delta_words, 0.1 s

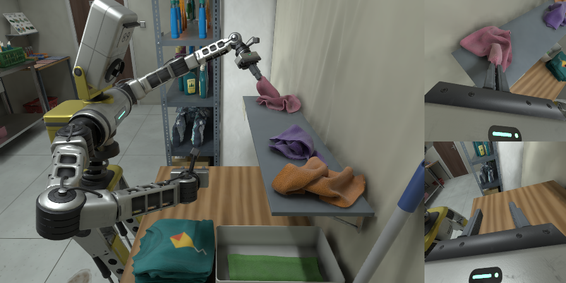R -68 505 799, 2 31 95, 100 0 -2, 59. L 205 307 1252, 48 66 -58, -77 0 -64, 4. Base. Camera 1559, 0 45 89, 100 1 0

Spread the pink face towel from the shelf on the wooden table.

R right 0 L left 6 up 22 near 7 ccw 3 tipright 1 close 2 B500500500
